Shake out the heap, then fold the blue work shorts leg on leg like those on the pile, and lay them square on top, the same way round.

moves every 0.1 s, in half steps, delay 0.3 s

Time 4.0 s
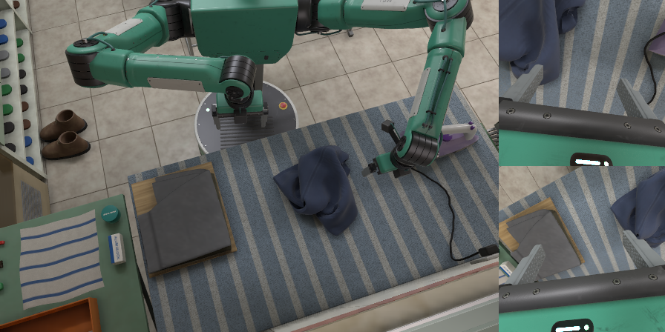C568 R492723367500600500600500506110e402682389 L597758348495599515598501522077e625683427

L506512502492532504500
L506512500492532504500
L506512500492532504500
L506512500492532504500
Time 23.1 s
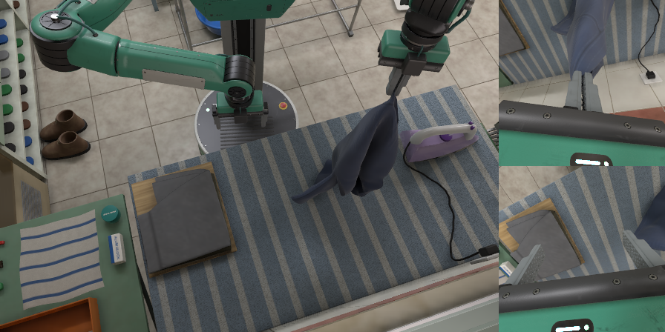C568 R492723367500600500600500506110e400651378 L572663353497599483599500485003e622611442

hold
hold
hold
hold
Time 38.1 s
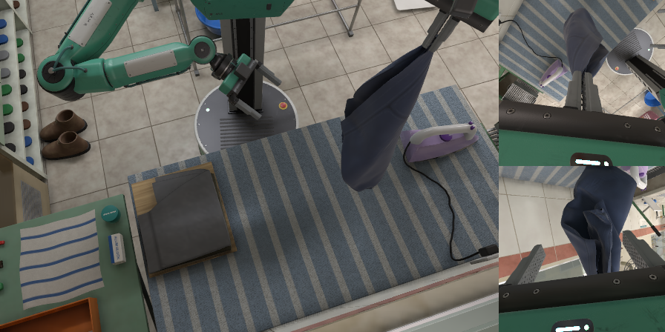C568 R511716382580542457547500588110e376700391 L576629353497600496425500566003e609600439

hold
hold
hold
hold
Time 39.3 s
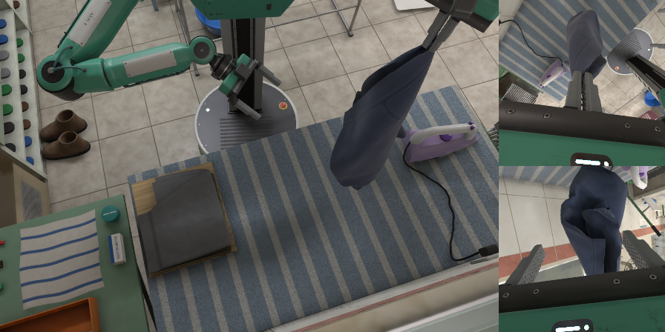C568 R511716382580542457547500588110e376700391 L576629353497600496425500566003e609600439

hold
hold
hold
hold
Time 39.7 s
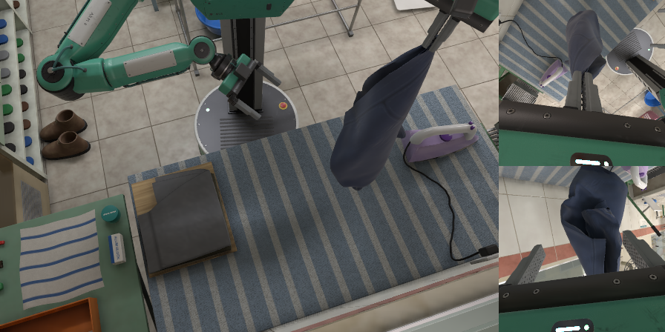C568 R511716382580542457547500588110e376700391 L576629353497600496425500566003e609600439

hold
hold
hold
hold
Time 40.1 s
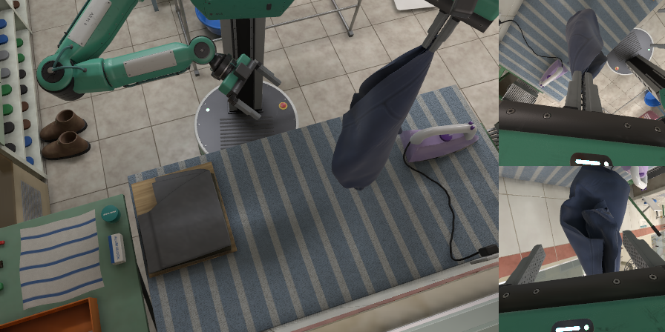C568 R511716382580542457547500588110e376700391 L576629353497600496425500566003e609600439

hold
hold
hold
hold
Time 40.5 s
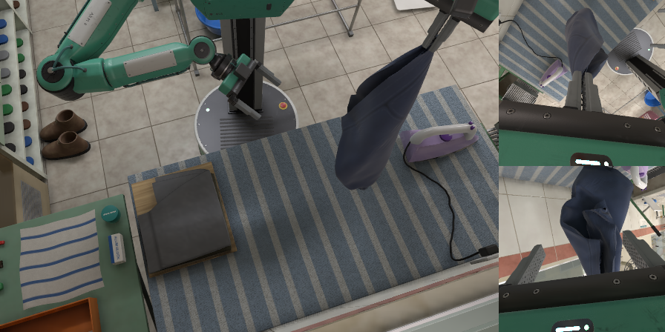C568 R511716382580542457547500588110e376700391 L576629353497600496425500566003e609600439

hold
hold
hold
hold
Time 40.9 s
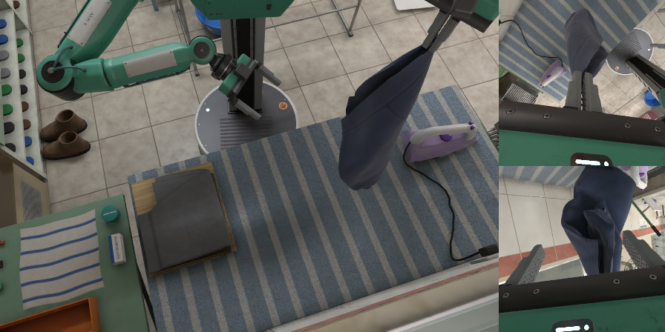C568 R511716382580542457547500588110e376700391 L576629353497600496425500566003e609600439

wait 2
R500500504
R504500508506498498500e502492496
R509500516512498495500e502492494
R515500525520498491500e506496494
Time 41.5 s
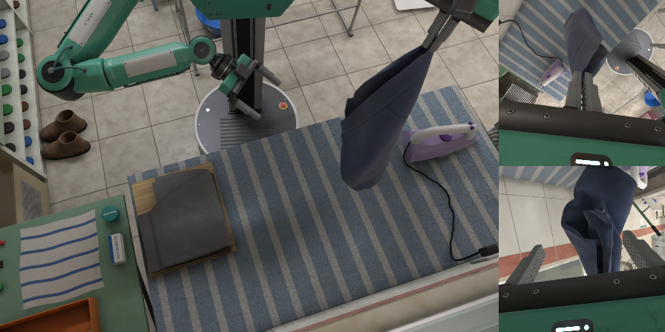C568 R511716382580542457547500588110e376700391 L576629353497600496425500566003e609600439

R520500535529496487500e508498494
R524498543537494486500e510496493
R527496551547494484500e513496491
R531492558555494483500e517496489
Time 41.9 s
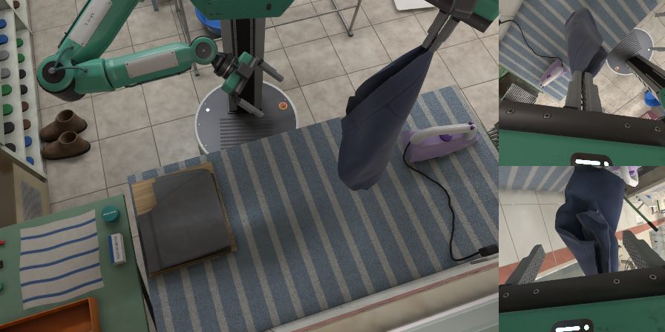C568 R514716386583543465545484588110e377699389 L576629353497600496425500566003e609600439

R533488564561494481500e519492487
R534482570571494482500e521492485
R534474574577494482500e523494485
R532466578587494484500e525494485
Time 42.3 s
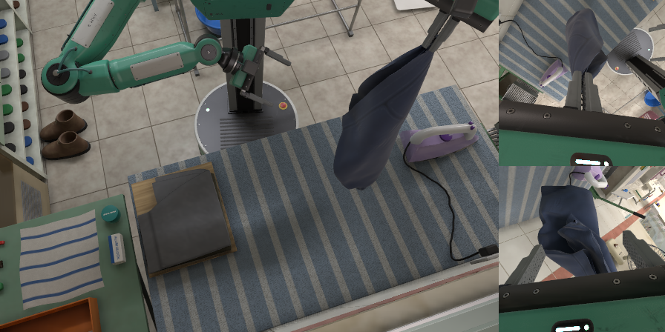C568 R522714400591541490535439571110e381699387 L576629353497600496425500566003e609600439

R530458578593494487500e527490483
R530448576601494487500e529486481
R526438569607492492500e531484482
R525430559612492496500e533484482
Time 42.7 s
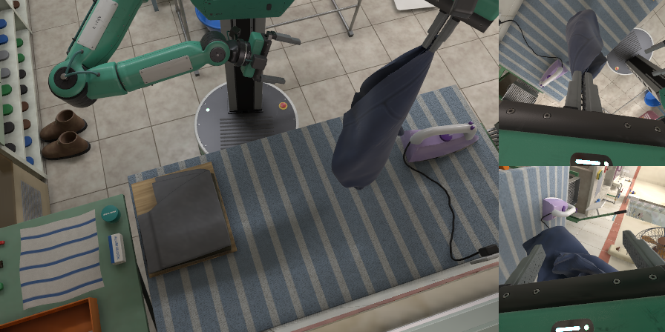C568 R529707416595528517525405518110e387698384 L576629353497600496425500566003e609600439

R524422547618492498500e535482482
R522420535620490500500e537478482
R523418521624490504500e539476480
R524418509628488507500e543476482
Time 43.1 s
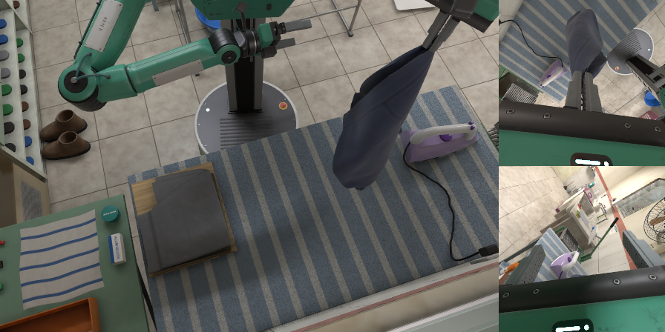C568 R534693426594504535523418448110e394697380 L576629353497600496425500566003e609600439

R526422491628488507500e543476482
R527432475630488505500e547488486
R528442459628488505500e541494488
R529454447628488503500e541492488
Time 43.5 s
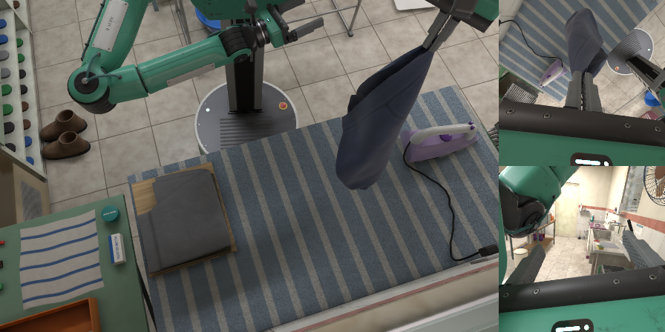C568 R540676427591475532532495405110e403692376 L576629353497600496425500566003e609600439

R527470437626490501500e541492490
R528488431622494500500e540492492 L496496504
R526504427620496498500e540492494
R522518429614500494500e538490494
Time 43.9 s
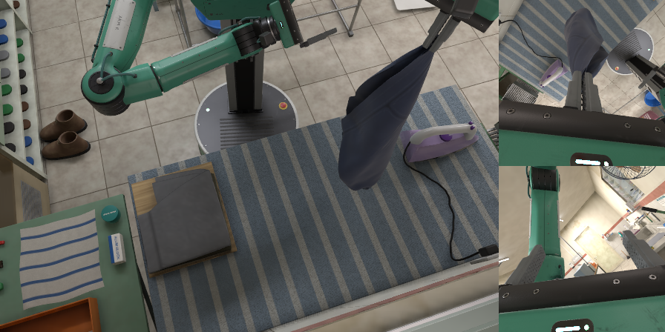C568 R548667413590457502539580454110e413690373 L576629353497600496425500566003e609600439

R518530433607506492500e538490494
R513542437601510491500e540488496
R507550442595514491500e534486496
R501554450587518488500e532484496
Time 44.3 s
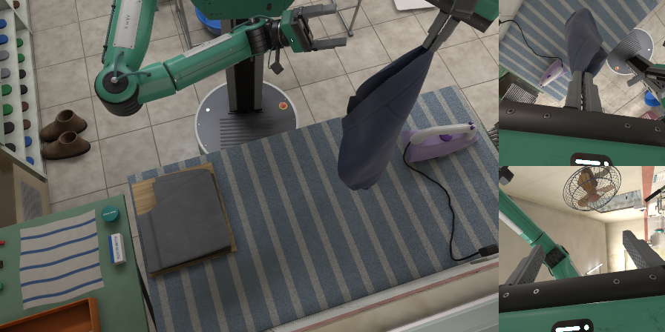C568 R553672397588467467543586528110e422687372 L576629353497600496425500566003e609600440

R494558458579520488500e532490500
R490558465571522488500e528490499
R485558471563524489500e526488499
R483554477555526491500e526488499
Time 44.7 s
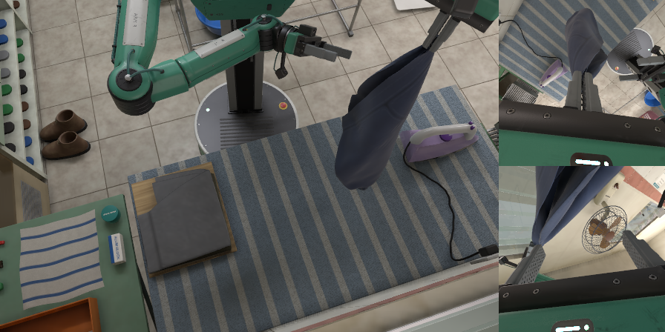C568 R553683387581486444554555564110e429685371 L576629353497600496425500566003e609600439

R481548485548526493500e522492499
R479542489540524492500e520492501
R480536493532522494500e520488501
R480530495526520495500e516490501
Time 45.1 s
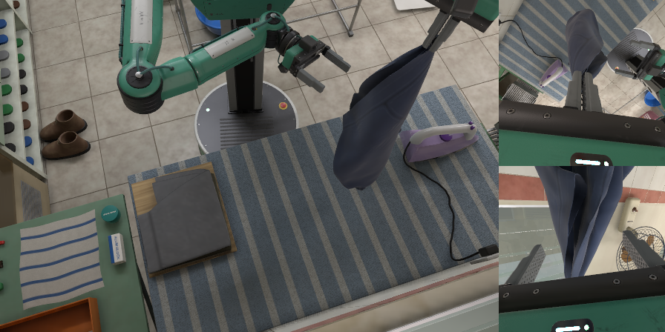C568 R551695382569508428569521569110e435683371 L576629353497600496425500566003e609600440

R484524497520516495500e510496501
R486518499516512497500e504500500
R490512501510510499500e506502500
R492504502e502500500
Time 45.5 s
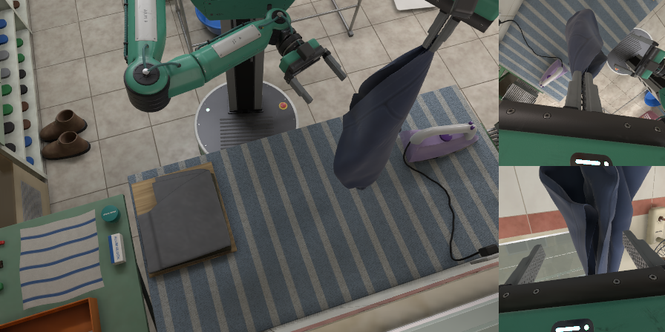C568 R547702380559521422579504561110e438681371 L576629353497600496425500566003e609600439

R496500502e498500500
Re498498500
hold
hold
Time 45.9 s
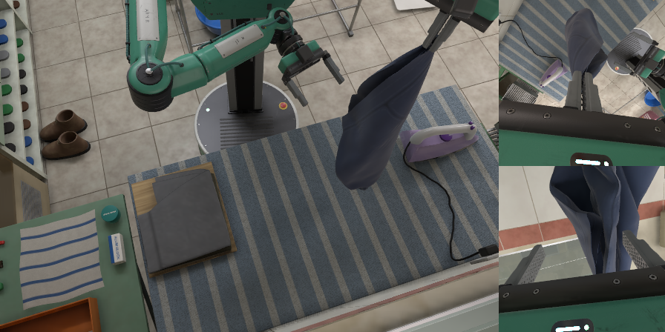C568 R546704380555524420582500557110e439681372 L576629353497600496425500566003e609600439

hold
hold
R496496504
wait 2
R500500494500500500467
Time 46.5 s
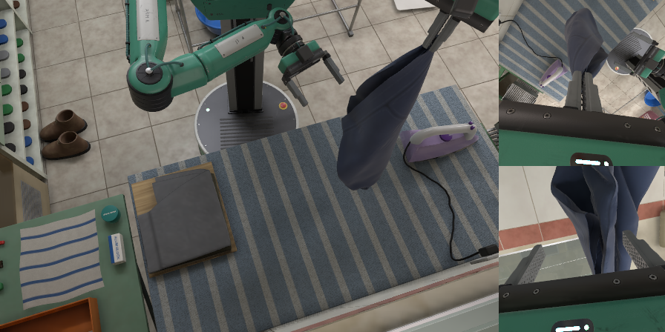C568 R546704380555524420582501557110e440680372 L576629353497600496425500566003e609600439

R503502486500500500460
R507504476500500500460
R510508470500500498469
R514508467e494500500
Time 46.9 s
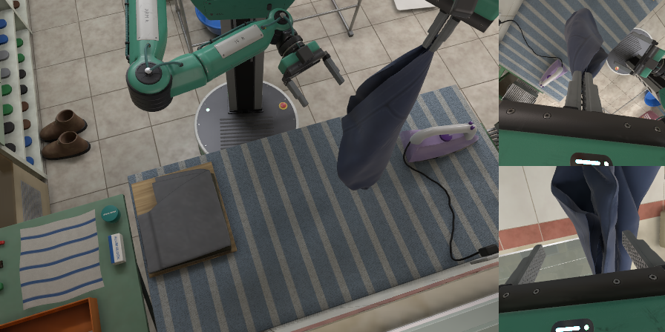C568 R546704378555524420582501557087e439681371 L576629353497600496425500566003e609600439

R518510465500500500500
R522508469
R521508475
R523504483
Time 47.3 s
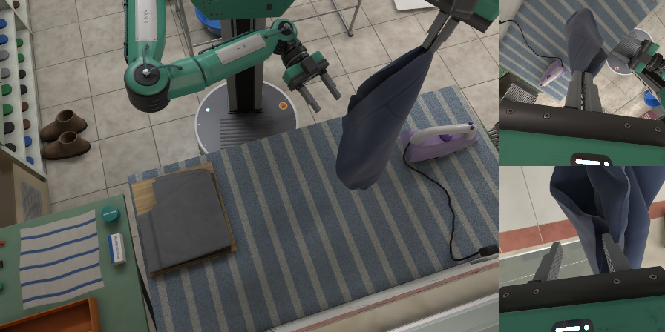C568 R550706370555524420582500557056e438681371 L576629353497600496425500566003e609600439

R525504489
R526504495e524502503
R522502497e522500503
R512500499e508500500
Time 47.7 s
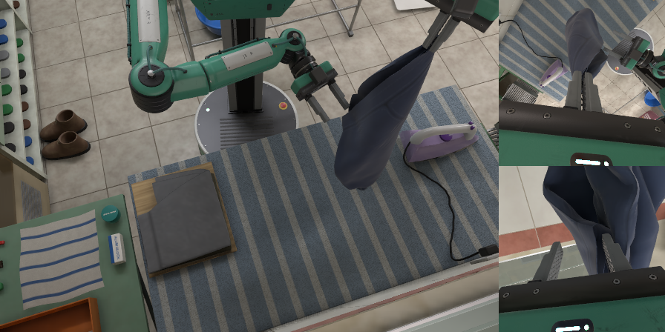C568 R556709365555524420582500557056e441683372 L576629353497600496425500566003e609600440

R502498502e502500500
hold
hold
hold
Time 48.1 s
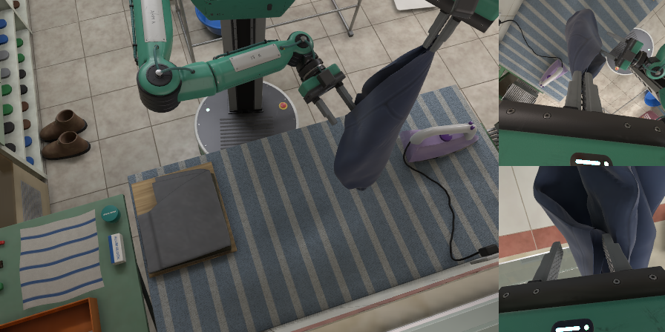C568 R559709365555524420582500557056e444683372 L576629353497600496425500566003e609600440

hold
hold
hold
hold
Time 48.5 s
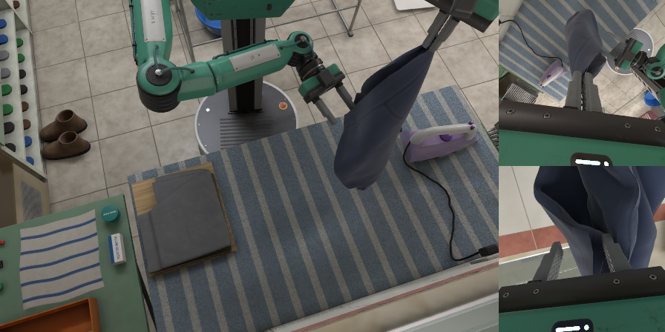C568 R559709365555524420582500557056e444683372 L576629353497600496425500566003e609600439

hold
hold
hold
hold
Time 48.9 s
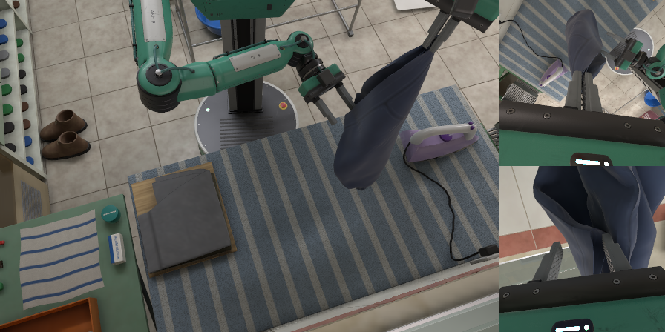C568 R559709365555524420582500557056e444683372 L576629353497600496425500566003e609600440

hold
hold
R498482504500508502500
R496466504498516504500
R500454504496520504500
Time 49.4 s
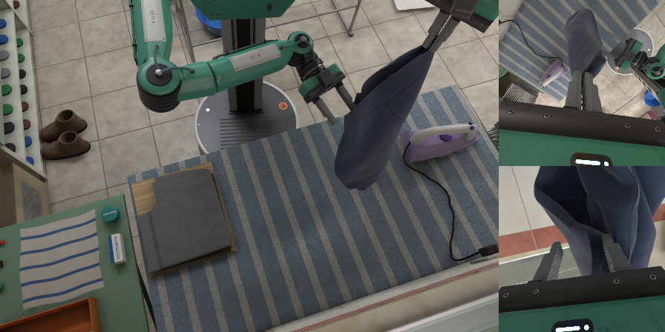C568 R559709365555524420582500557056e444683372 L576629353497600496425500566003e609600440

R504450502496522504500e546474508
R504454498498522504500e548472510
R506464494498522504500e544478510
R507482488498518504500
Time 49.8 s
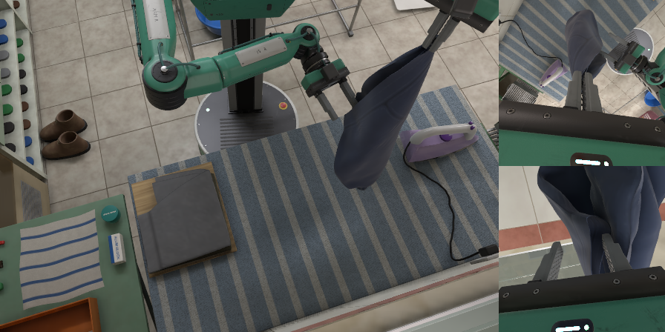C568 R560701365543524413589504545056e452678373 L576629353497600496425500566003e609599440

R505492480496514502500
R501500476498510502500
R499502476498506502500
R497500484
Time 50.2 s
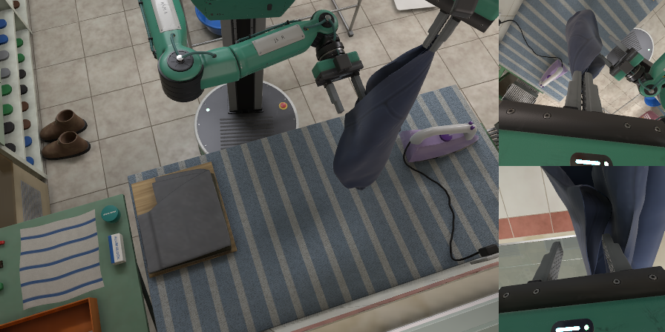C568 R562696362530523408594507533056e460675375 L576629353497600496425500566003e608600439

hold
hold
R498498504
hold
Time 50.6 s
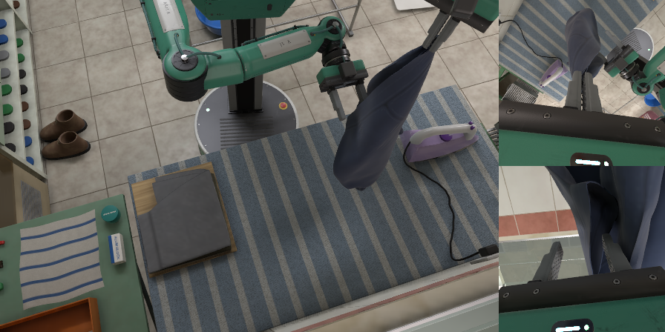C568 R562697358527523407595508530056e460676376 L576629353497600496425500566003e608600439

hold
hold
hold
hold
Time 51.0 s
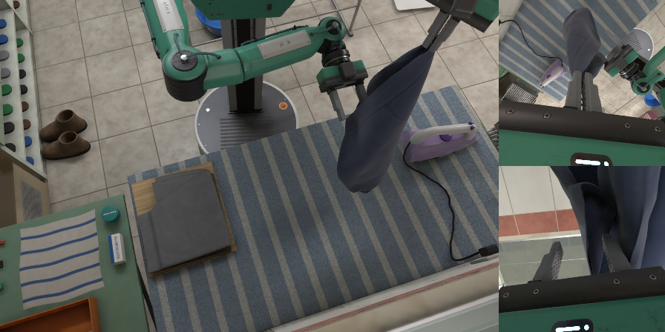C568 R562697358528523407595508530056e460676376 L576629353497600496425500566003e608600440

hold
hold
hold
hold
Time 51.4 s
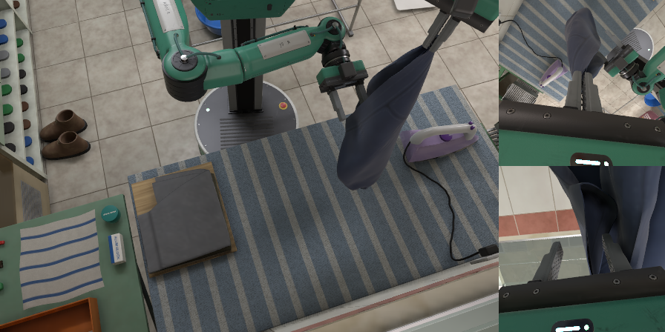C568 R562697358528523407595508530056e460676376 L576629353497600496425500566003e608600439

hold
hold
hold
hold
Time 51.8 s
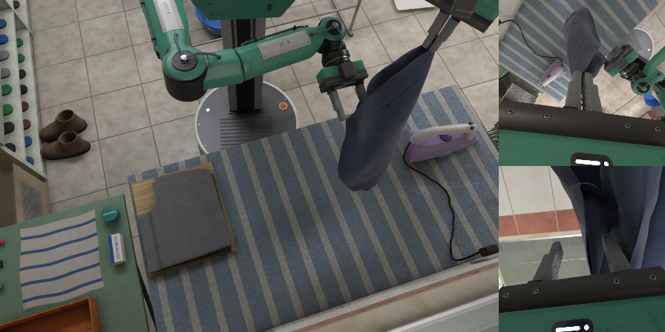C568 R562697358528523407595508530056e460676376 L576629353497600496425500566003e608600439

hold
hold
hold
hold
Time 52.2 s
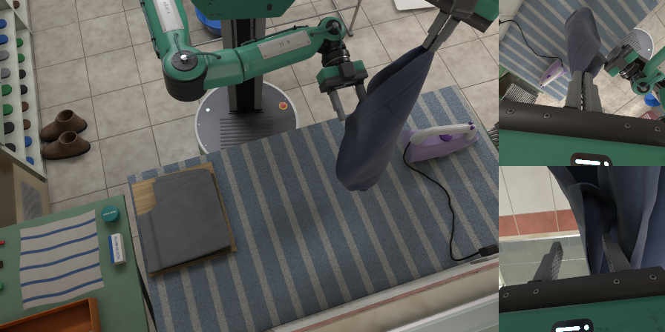C568 R562697358528523407595508530056e460676376 L576629353497600496425500566003e608600439

hold
hold
hold
hold
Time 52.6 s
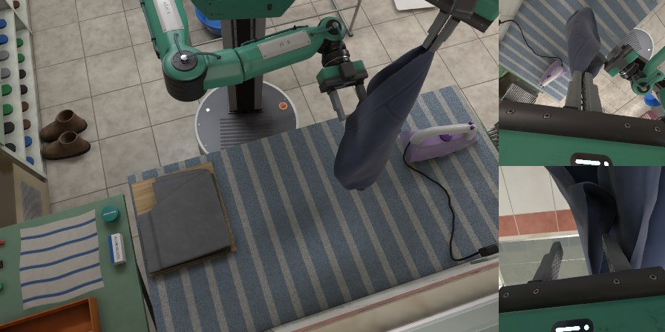C568 R562697358528523407595508530056e460676376 L576629353497600496425500566003e608600439

hold
hold
hold
hold
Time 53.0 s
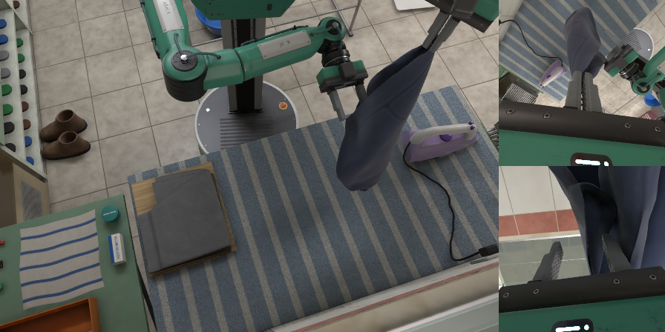C568 R562697358528523407595508530056e460676376 L576629353497600496425500566003e608600439

hold
hold
hold
hold
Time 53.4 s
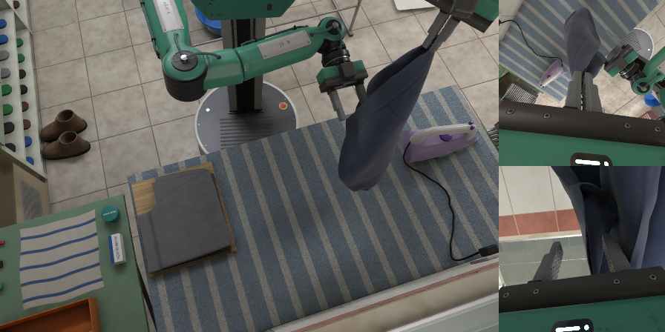C568 R562697358528523407595508530056e460676376 L576629353497600496425500566003e608600439

hold
hold
hold
hold
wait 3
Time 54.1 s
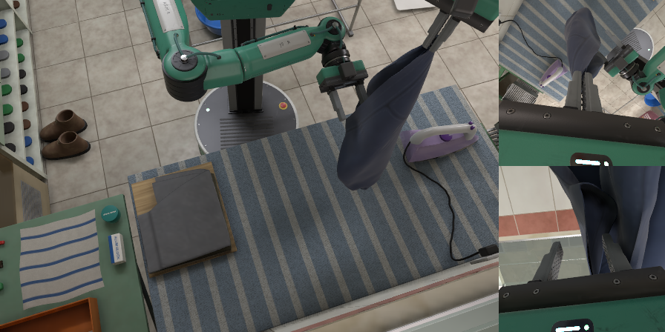C568 R562697358528523407595508530056e460676376 L576629353497600496425500566003e608600439

hold
hold
hold
hold
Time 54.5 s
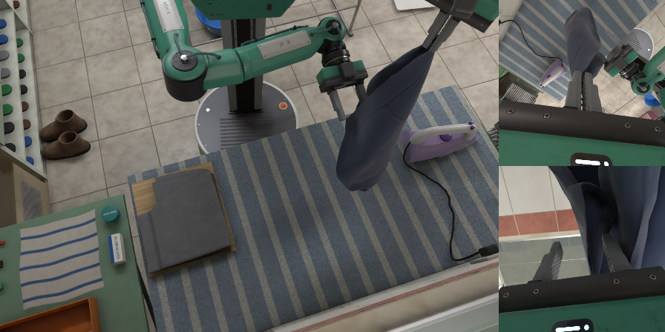C568 R562697358528523407595508530056e460676376 L576629353497600496425500566003e608600439

hold
hold
hold
hold
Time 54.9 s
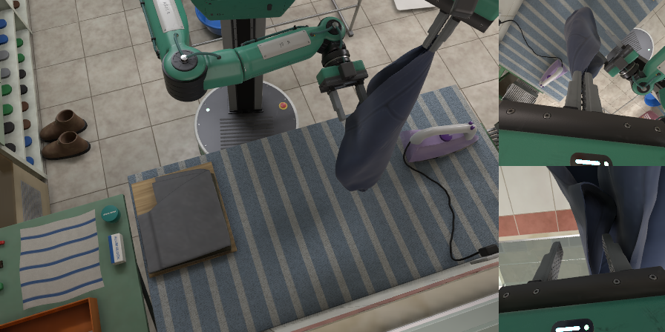C568 R562697358528523407595508530056e460676376 L576629353497600496425500566003e608600439

hold
hold
hold
hold
hold
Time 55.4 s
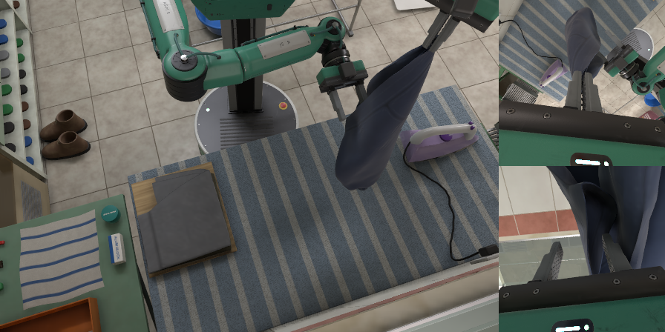C568 R562697358528523407595508530056e460676376 L576629353497600496425500566003e608600439

hold
hold
hold
hold
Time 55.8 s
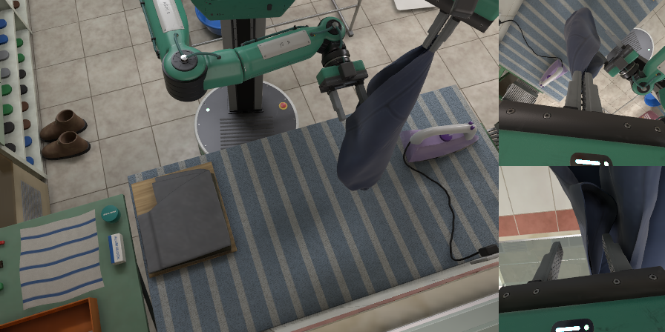C568 R562697358528523407595508530056e460676376 L576629353497600496425500566003e608600439

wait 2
R500486504
R504474504
R506466500e506482502
R504466496e506480502
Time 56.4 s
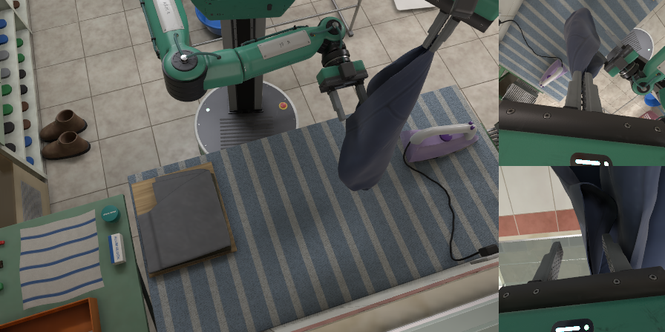C568 R562696358528523407595508530056e460676376 L576629353497600496425500566003e608600439

R503476490e500490500
R499486486500500498500e500498500
R497494490e500502500
hold
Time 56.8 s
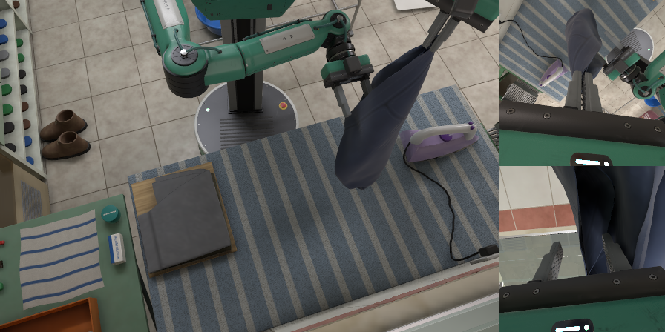C568 R564690357528523407595508530056e461672376 L576629353497600496425500566003e609599440

R498498502500500500500
hold
hold
hold
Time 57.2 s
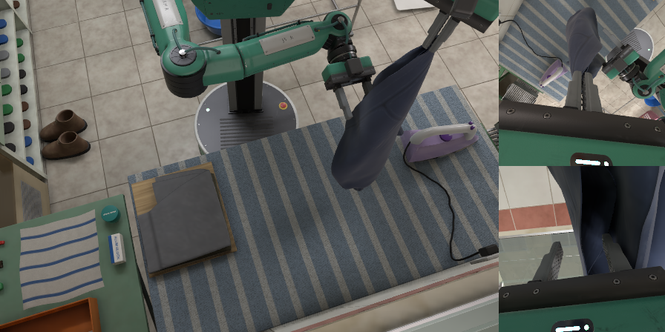C568 R564689355527523407595507530056e461672376 L576629353497600496425500566003e609599440

hold
hold
hold
hold
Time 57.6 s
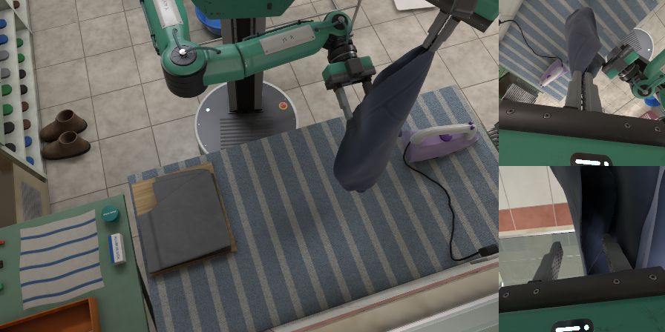C568 R564689355527523407595507530056e461672376 L576629353497600496425500566003e609599440

hold
hold
hold
hold
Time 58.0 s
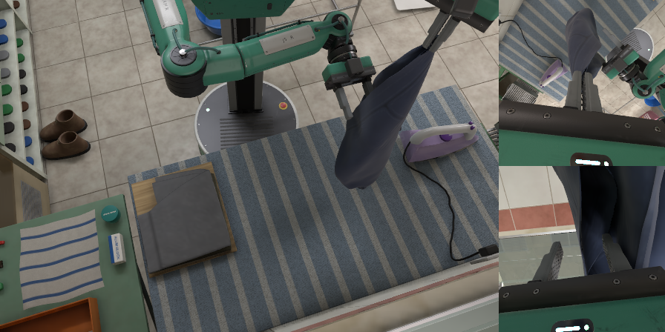C568 R564689355527523407595507530056e461672376 L576629353497600496425500566003e609599440

hold
hold
hold
hold
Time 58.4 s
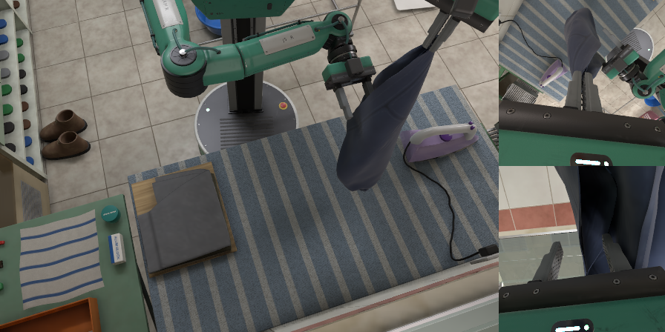C568 R564689355527523407595507530056e461672376 L576629353497600496425500566003e609599440

hold
hold
hold
hold
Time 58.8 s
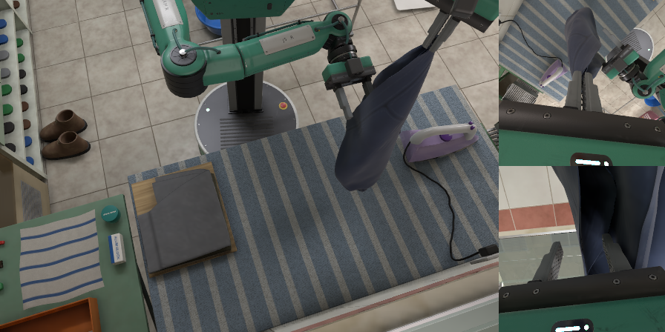C568 R564689355527523407595507530056e461672376 L576629353497600496425500566003e609599440

hold
hold
hold
hold
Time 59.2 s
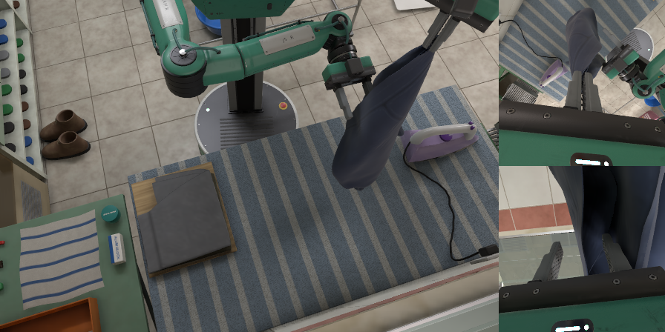C568 R564689355527523407595507530056e461672376 L576629353497600496425500566003e609599440

hold
hold
hold
hold
hold
